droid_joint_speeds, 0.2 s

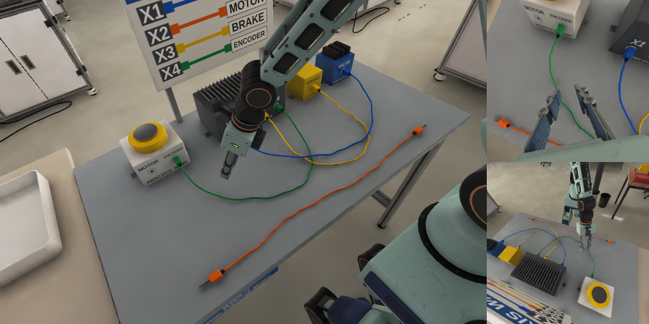R joints 5 28 33 121 -36 18 18, 482 215 109, 28 20 -94, 60 -80 0, 36. Torso joints 373. Base. Camera 59 392 651, 58 -30 -76, -56 -83 -9

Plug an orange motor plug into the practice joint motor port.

[0.07, 0.04, 0.50, 0.25, -0.09, -0.04, -0.61, 0.74, 0.000, 0.000, 0.000, 0.00]
